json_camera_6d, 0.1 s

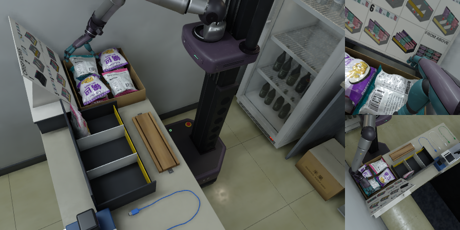R -473 -288 1392, -6 82 56, -90 20 -38, 96, tips 15 -31 112, 21 124 112, 4 124 113, -13 125 110, -29 120 89. Base. Camera 1896, 8 -63 -77
{"arm": {"position": [-0.473, -0.288, 1.392], "rotation": [0.429, 0.531, -0.731, -0.901, 0.200, -0.384], "gripper": 0.096, "thumb": [0.015, -0.031, 0.112], "index": [0.021, 0.124, 0.112], "middle": [0.004, 0.124, 0.113], "ring": [-0.013, 0.125, 0.110], "little": [-0.029, 0.120, 0.089]}, "base": [0.000, 0.000, 0.000]}

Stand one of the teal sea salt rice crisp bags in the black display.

{"arm": {"position": [-0.475, -0.269, 1.415], "rotation": [0.492, 0.483, -0.725, -0.863, 0.156, -0.481], "gripper": 0.096, "thumb": [0.015, -0.031, 0.111], "index": [0.021, 0.124, 0.111], "middle": [0.004, 0.125, 0.112], "ring": [-0.013, 0.125, 0.109], "little": [-0.029, 0.121, 0.089]}, "base": [0.000, 0.000, 0.000]}
